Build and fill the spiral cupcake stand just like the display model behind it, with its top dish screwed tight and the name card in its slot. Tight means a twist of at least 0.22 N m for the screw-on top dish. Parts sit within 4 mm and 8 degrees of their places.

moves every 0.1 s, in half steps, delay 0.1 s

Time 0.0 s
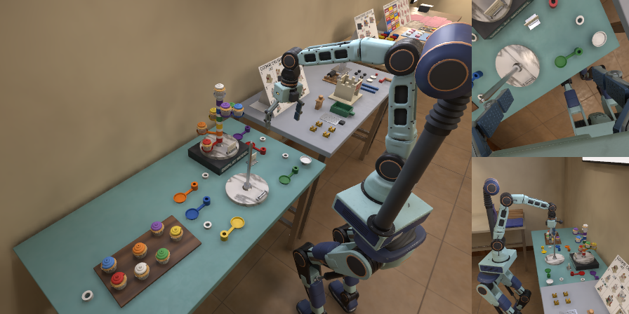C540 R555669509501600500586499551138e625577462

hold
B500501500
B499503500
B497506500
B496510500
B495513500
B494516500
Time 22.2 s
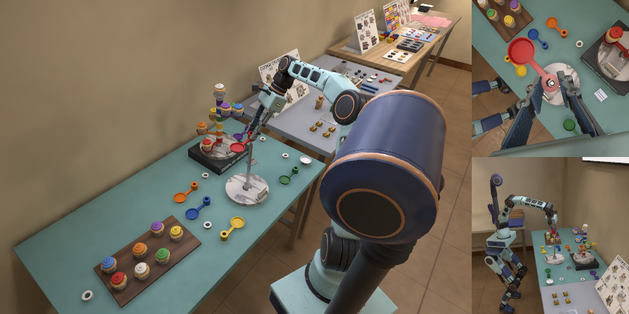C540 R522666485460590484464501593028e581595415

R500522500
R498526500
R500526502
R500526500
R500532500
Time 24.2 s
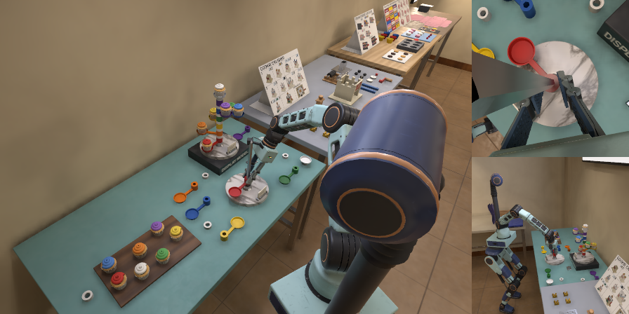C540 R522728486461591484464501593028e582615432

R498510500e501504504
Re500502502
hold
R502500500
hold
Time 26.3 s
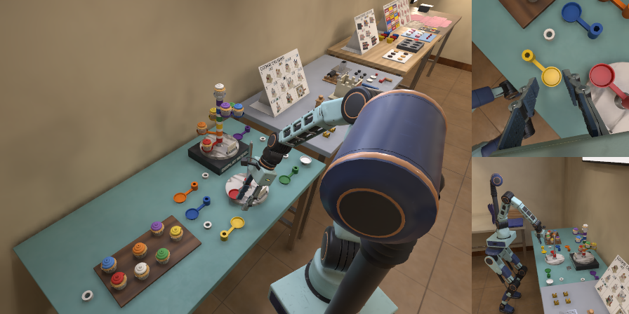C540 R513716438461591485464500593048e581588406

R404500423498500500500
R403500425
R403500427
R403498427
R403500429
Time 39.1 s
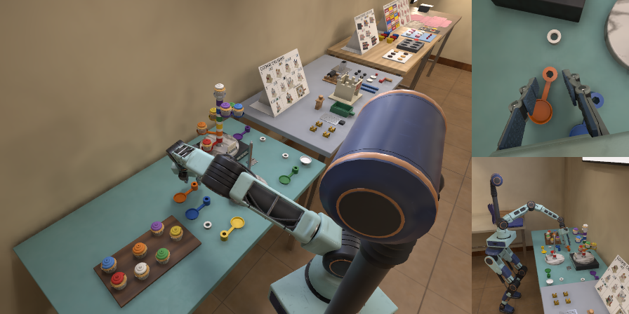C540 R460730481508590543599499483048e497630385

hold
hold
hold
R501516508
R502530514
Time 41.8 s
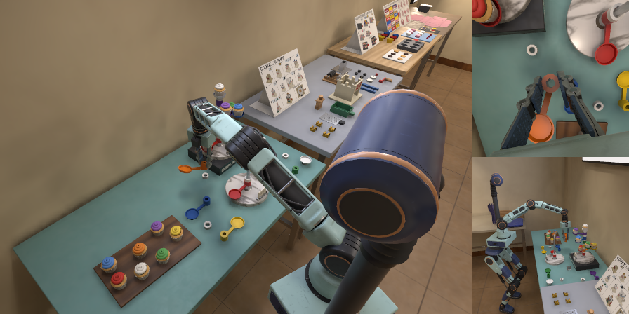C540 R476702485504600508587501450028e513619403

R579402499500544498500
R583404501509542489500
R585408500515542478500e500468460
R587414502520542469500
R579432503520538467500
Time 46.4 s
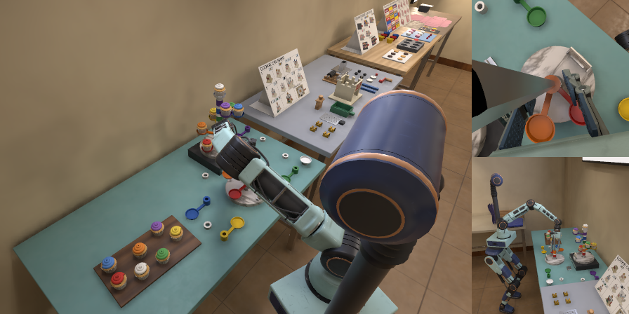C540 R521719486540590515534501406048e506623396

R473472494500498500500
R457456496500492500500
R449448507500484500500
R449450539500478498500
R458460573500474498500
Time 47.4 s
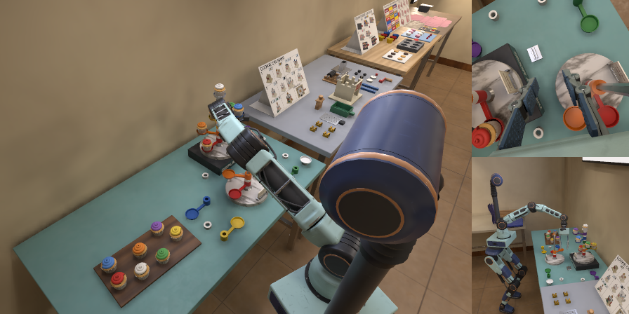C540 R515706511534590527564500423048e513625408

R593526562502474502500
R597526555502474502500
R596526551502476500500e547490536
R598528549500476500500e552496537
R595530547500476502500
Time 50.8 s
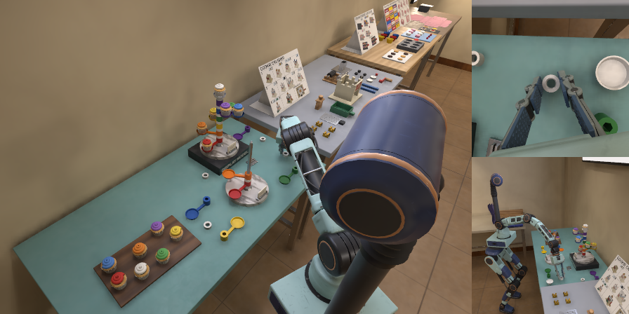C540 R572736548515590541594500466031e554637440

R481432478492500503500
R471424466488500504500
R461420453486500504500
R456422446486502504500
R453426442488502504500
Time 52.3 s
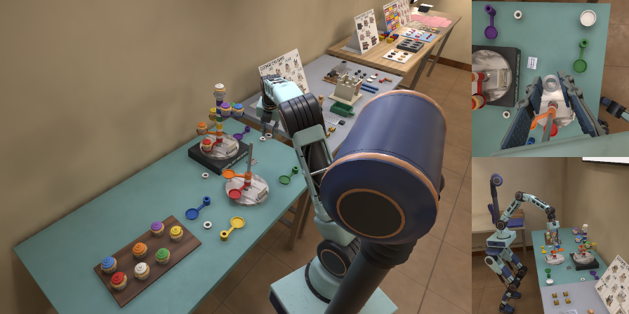C540 R540679507511594531594501466031e542593401

R447446439509502495500
R447456439510502497500
R454474448508500497500
R464488457506500497500
R473498467504500497500
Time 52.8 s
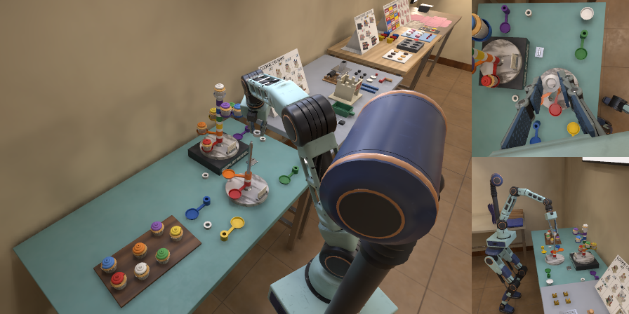C540 R526666490514591540594501465031e542584382

R481502476
R488502488
hold
hold
hold
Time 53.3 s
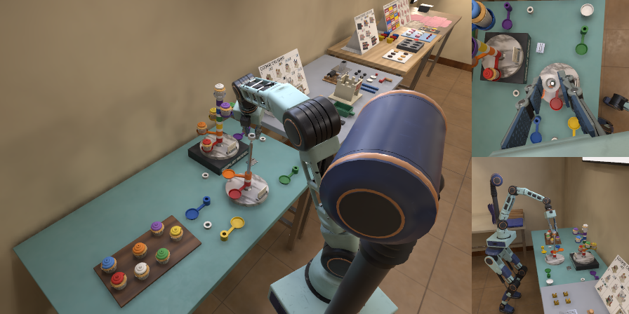C540 R522666485515590541594500465031e542582377

R500508502
R500516502
R500520500
R500520500
R498522500
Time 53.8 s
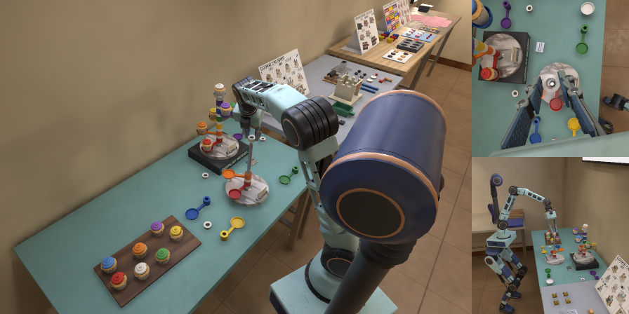C540 R522669485515590541594500465031e541583378

R500526500
R500526500
R500528500
R500534500
R500544500
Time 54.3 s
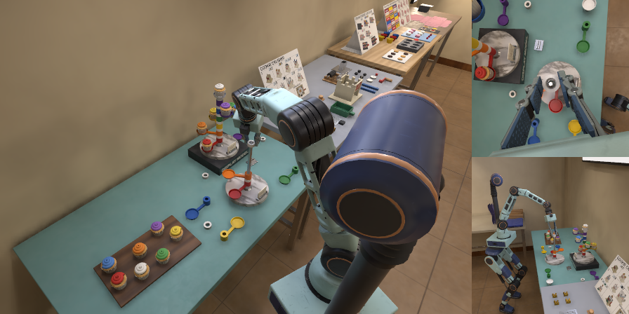C540 R522676485515590541594500465031e539584379

R498560500
R498576500
R500584500
R500586500
R500584500
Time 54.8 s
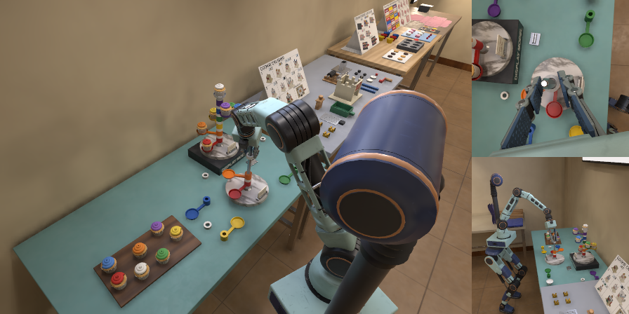C540 R522693485515590541594500465031e533589383

R500574500
R500558500
R500540500
R500526500
R500518500498500500517
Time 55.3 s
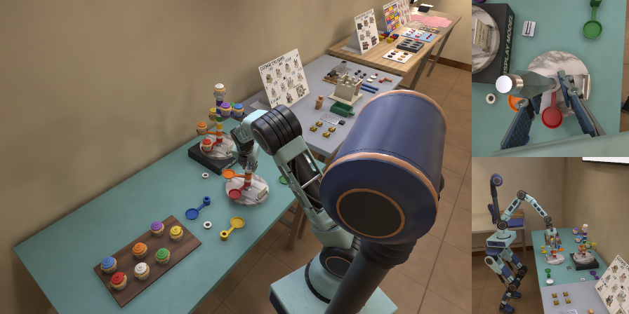C540 R522711485515590541594500465031e526596389

R500510500
R500504500
hold
hold
R496488486
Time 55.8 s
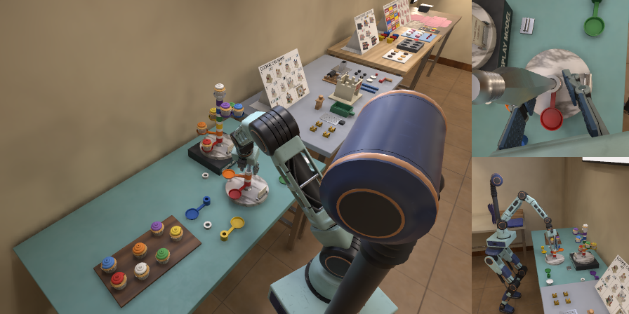C540 R521714485515590541594500465048e526597390

R490476471498502502500
R481462454492506503500
R475460439485510506500
R464464418477518511500
R456474399471526512500
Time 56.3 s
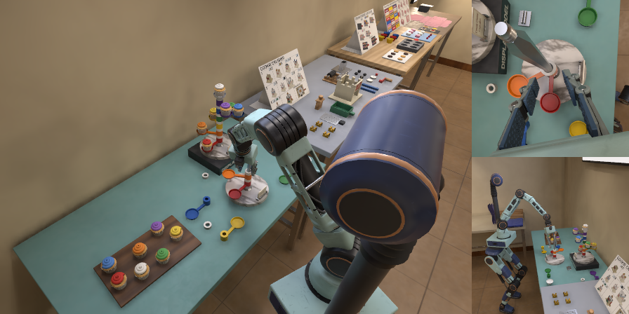C540 R518707476514593535592501462048e529591384

R448498390473528512500
R444522387481532511500
R444534389491534505500e473504453
R444538391498536500500
R446544390505540493500
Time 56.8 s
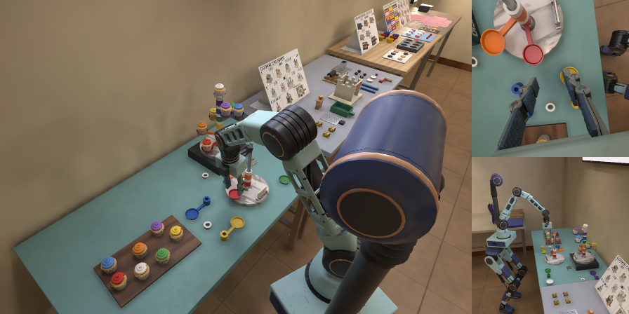C540 R505708447511598515578501438048e530588374

R453548397510540484500
R461556411513538480500
R472562429515536478500
R490560455513530480500
R501556476510524482500
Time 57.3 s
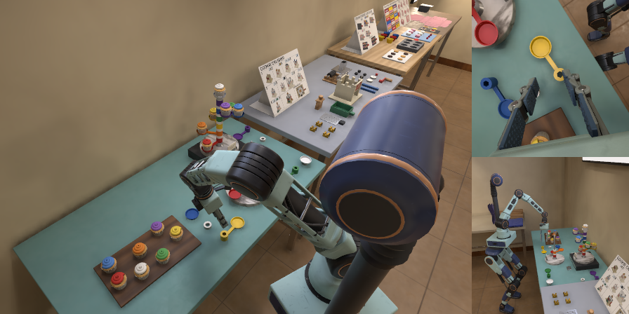C540 R493721422530594518551500414048e511600355

R507546493505514491500
R508532499500506498500
R508516501
R502506500500500500500
R500500500
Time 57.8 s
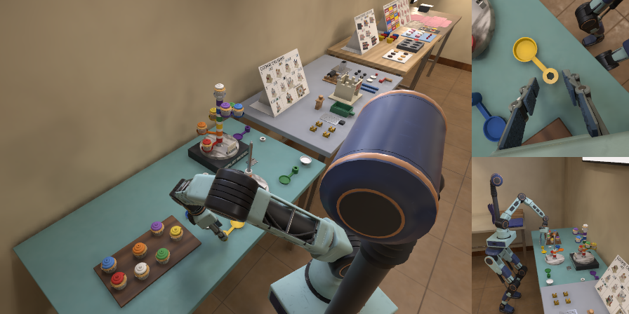C540 R495732419540590518540500408048e503611352

hold
hold
hold
R506516503
R513530506
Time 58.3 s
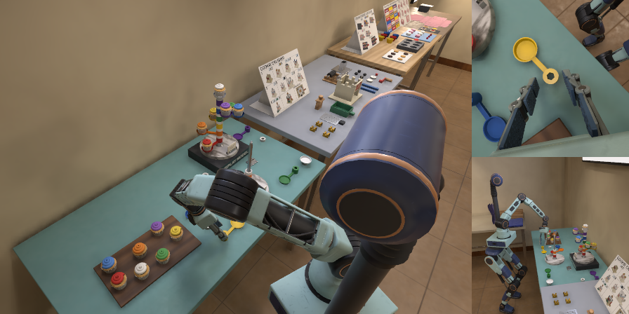C540 R495732419540590518541500409048e503611352

R515534508
R513526504500500500460
R508516503500500500460
R502506502500500500460
R500502500500500500460
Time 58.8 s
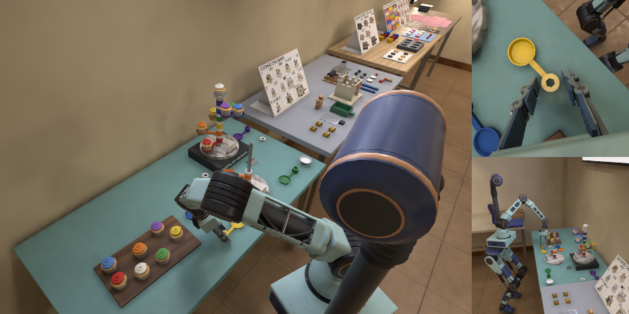C540 R498739420540590518540500409041e500615354

hold
hold
R500500500
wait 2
R500488500
R500474500
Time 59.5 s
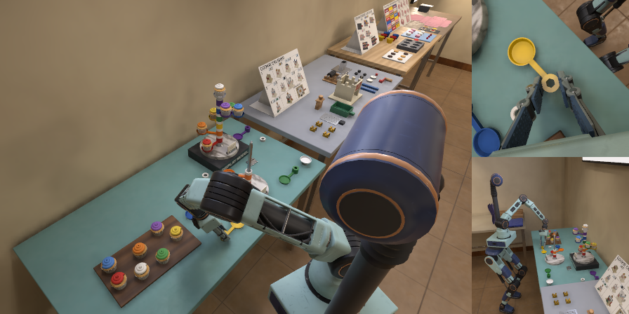C540 R498739420541590518541500409028e500615354

R500460502
R503452508498498502500
R505438520495486509500
R508424531492474513500
R513414551488464518500
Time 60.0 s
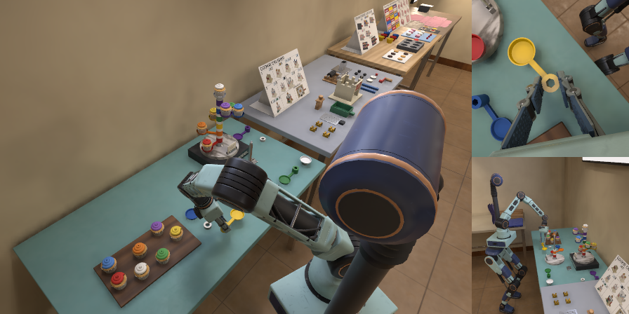C540 R498726423535592518547500412028e507606354

R518408568486458518500
R521410578486458516500
R522408584488458512500
R522408584491460507500
R522406582497462505500
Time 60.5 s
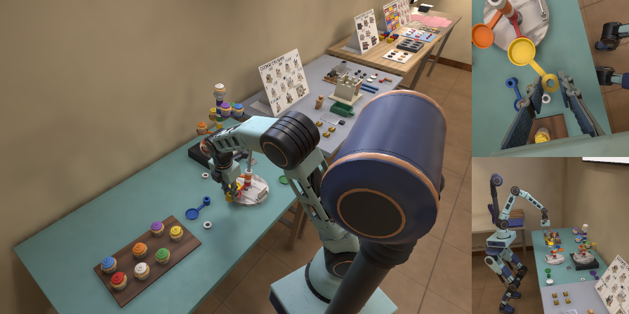C540 R504701442514598516577499436028e530586368

R527406579502462500500
R533408578507464495500
R537410578513468492500
R539414577519470491500
R539426575521472493500
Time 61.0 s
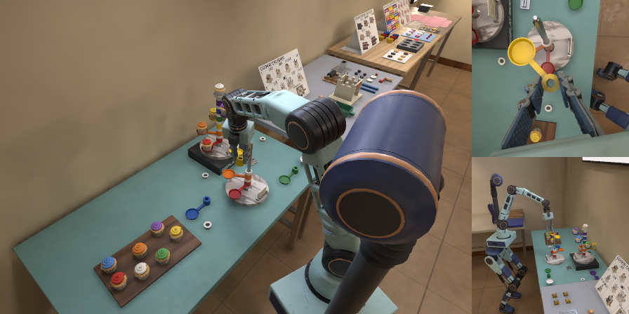C540 R512676464510596525594500465028e543581373

R537440576522476495500
R530462569520482495500
R524482557516486496500
R516494544512492496500
R512500531
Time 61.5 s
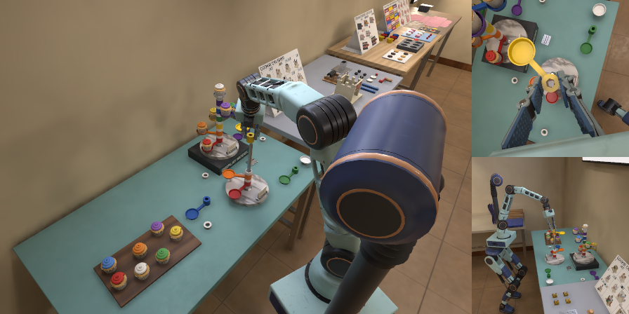C540 R521664482508591542599499483028e548579375

R506502515
hold
hold
hold
R500508500
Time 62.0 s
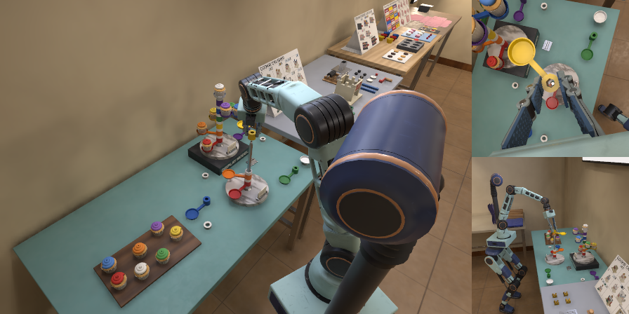C540 R522665485508590543599499483028e547580376

R500516500500500502500
R500520500
R500518500
R500522500e486506502
R500524500
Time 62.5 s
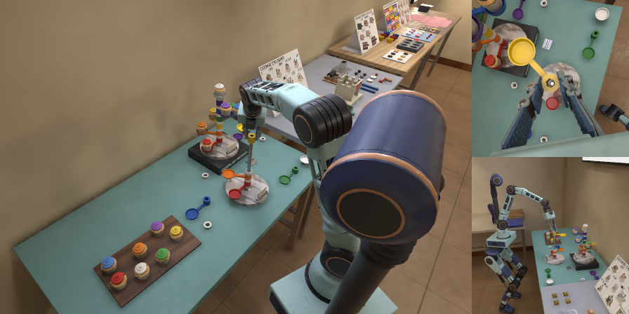C540 R522669485507590543599500483028e547580377

R498526500
R502526500
R500530500
R500538502
R500552502
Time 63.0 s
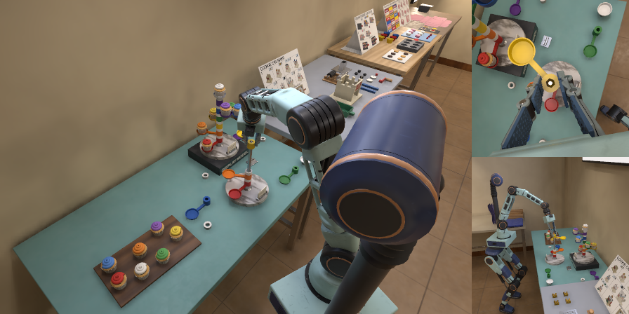C540 R522677485507590543599500483028e544582378

R500568502
R500578502
R500582502
R500580502
R500570502
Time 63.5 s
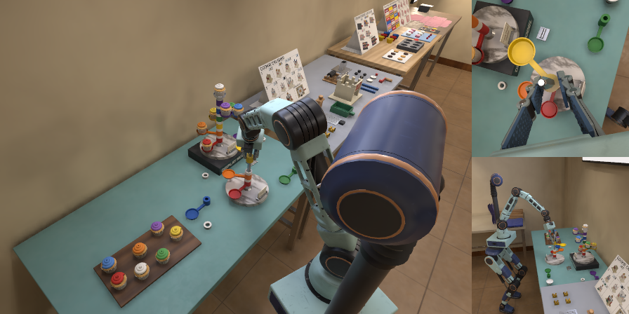C540 R522696485507590543599500483028e537586383

R500554502
R500538502
R500526502
R500518502500500500520
R500510502
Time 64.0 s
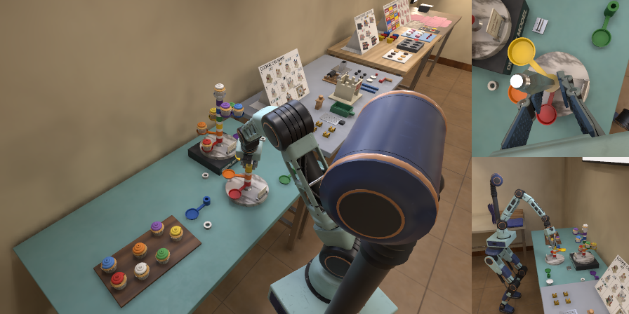C540 R522708485507590543599500483028e532591388

hold
hold
R500500498
hold
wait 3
R496490486
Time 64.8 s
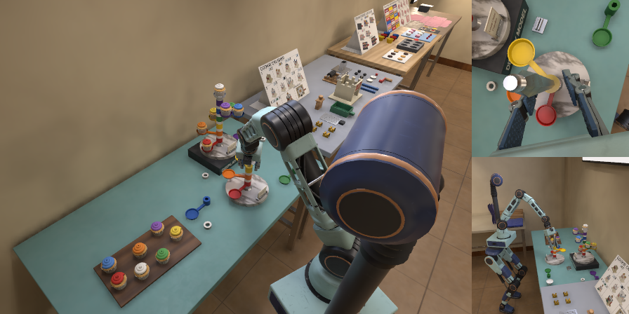C540 R522709485507590543599500483048e532592389

R492478473498500500500
R488466455496500501500
R482464442492500501500
R467470424488500502500
R458482413486502502500
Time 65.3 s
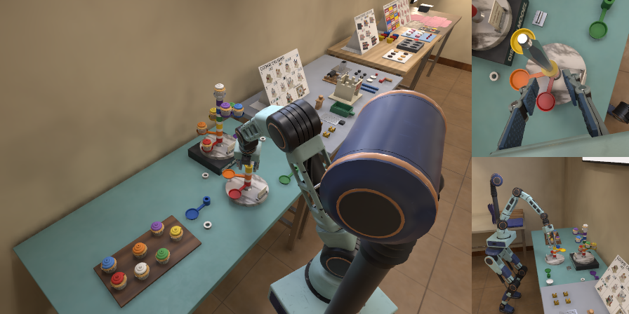C540 R519703476506591541599500484048e535587381

R447504410488502502500
R439522414490502501500
R438534418492500499500
R437538422494500501500
R435542426498500500500
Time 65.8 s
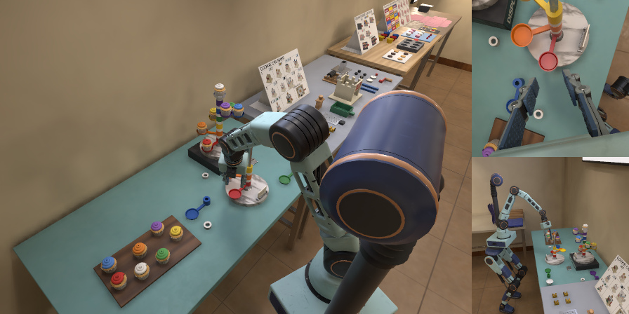C540 R505705453506595532598500483048e534585370

R436544430502500500500
R436548430506500499500
R438552434508500499500
R444562443510500499500
R454568460512500498500
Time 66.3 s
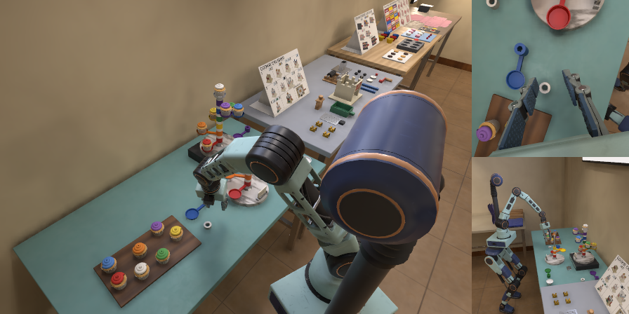C540 R488717433507593535598500482048e521592359

R471564482510500499500
R486556498508500501500
R495542507504500501500
R499530506
R501516504
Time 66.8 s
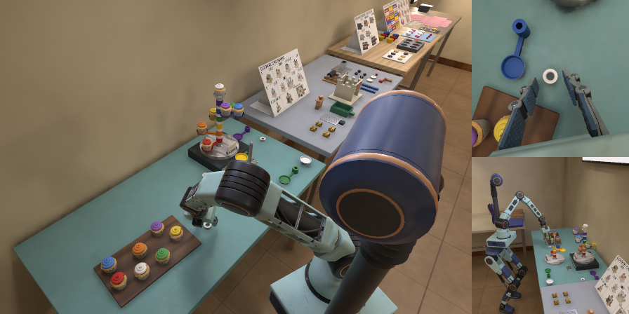C540 R481733429508590543598500482048e507605351

hold
hold
hold
R501512508
R502524514
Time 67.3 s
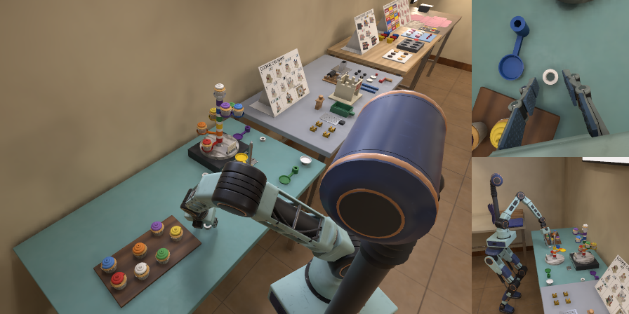C540 R481735429508590543598500482048e506606352

R502528516
R501524510
R501514506
hold
hold
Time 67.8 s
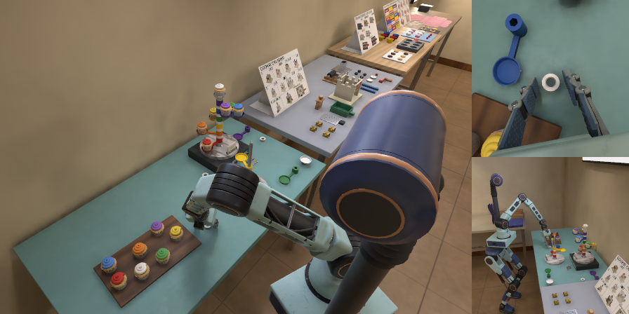C540 R481741432508590543598500482048e503610355

R500500500500500500460
R500500500500500500460
R500500502500500500460
R500500502500500500461
hold
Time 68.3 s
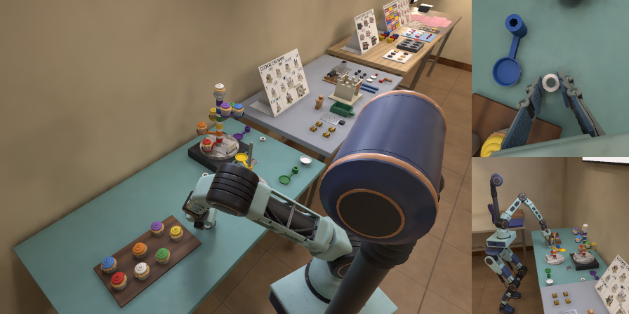C540 R481741433508590543598500482029e503610355

hold
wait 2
R500488500
R500476500
R502464500
R503456504
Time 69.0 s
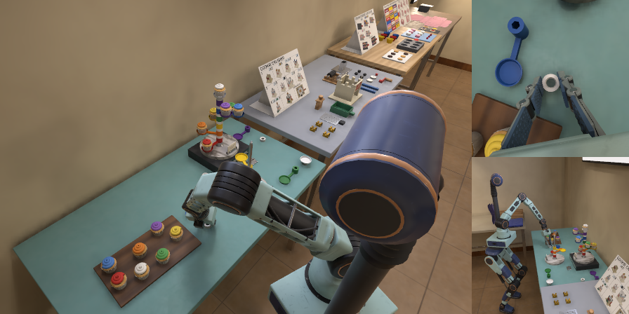C540 R481738433508590543598500482029e504609355

R508442511494502501500
R515428520488504502500
R523422533484506502500
R530418544484508502500
R536418552484508504500
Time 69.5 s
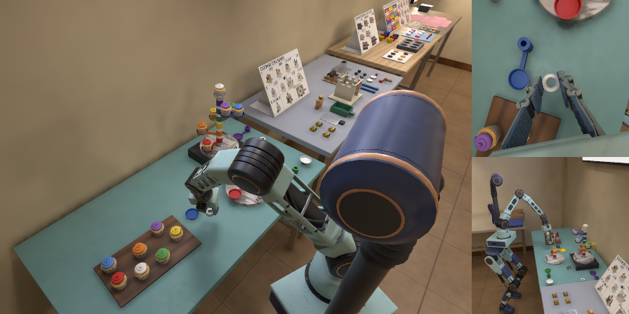C540 R484722437507593536598500479029e516596361

R540418553486508504500
R542420553488506502500
R541420551492506501500
R544420554496506501500
R546420556500506500500
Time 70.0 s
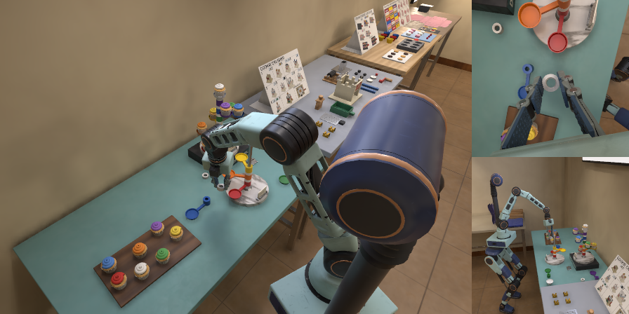C540 R495699451506597524596500473029e532586372

R546422556504506497500
R544424556508506497500
R545424558511506494500e514492496
R549428562515504494500
R547438560515504494500
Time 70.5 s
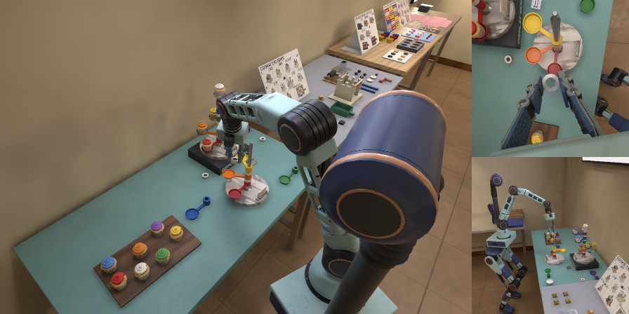C540 R507678466509596528595500468029e539583374

R547450562515504494500
R542468555513502494500
R535484546512502496500
R527494537508502497500
R520500526
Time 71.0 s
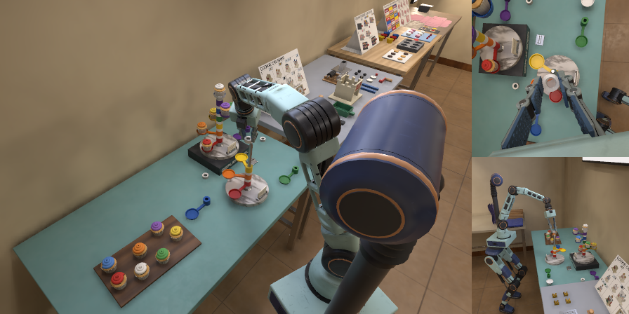C540 R519666481514591539594500465029e541582376

R510502515502500500500
hold
hold
hold
R500508500
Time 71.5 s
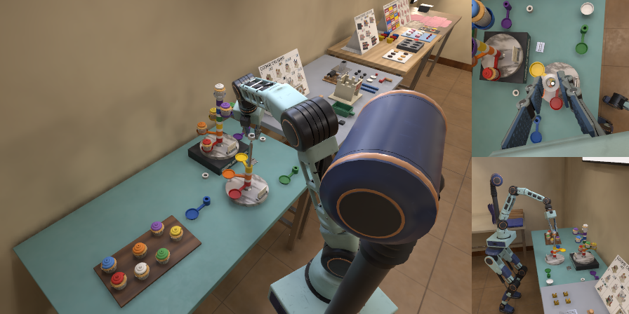C540 R522666485515590540594500465029e541583377

R500514500
R500520500
R500522500
R500524500
R500526500
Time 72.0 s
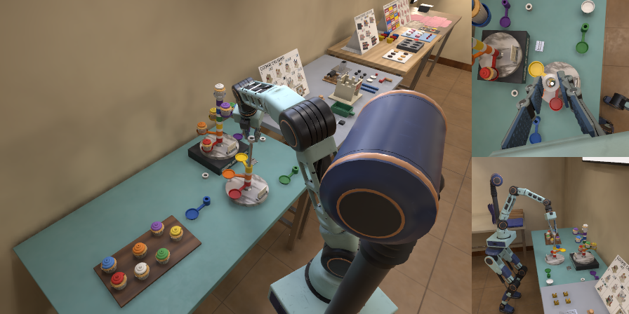C540 R522670485515590540594500465029e540583378

R500526500
R500528500
R502534500
R500542502
R500558502
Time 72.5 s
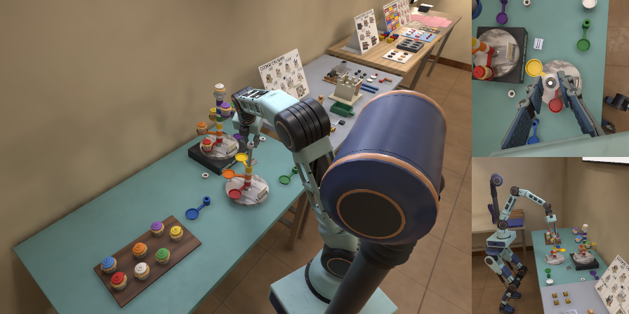C540 R522678485515590541594500465029e538585379

R500572502
R502578502
R500574502
R502558502
R500540502
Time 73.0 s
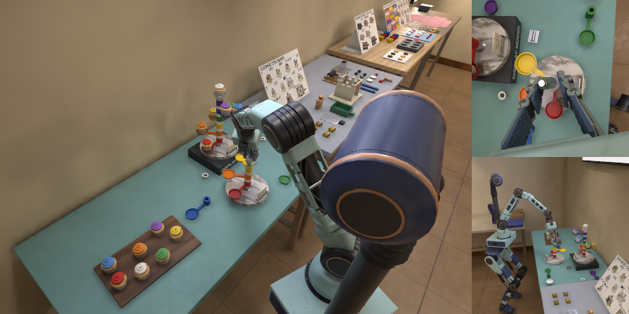C540 R522696485515590540594500465029e531590384

R500528502
R500520502500500500519
R500510502
R502504500
R500500498
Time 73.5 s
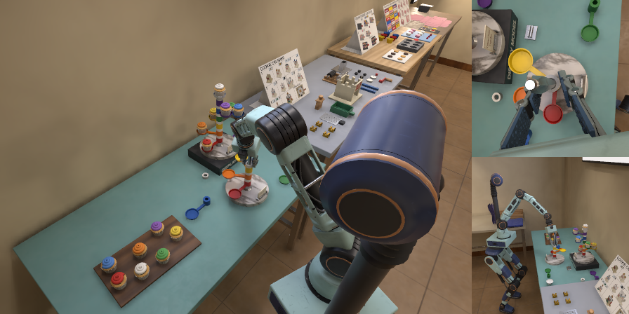C540 R522704485515590540594500465038e529593387

hold
hold
hold
R496490488
R495476477
R496462460500502500500
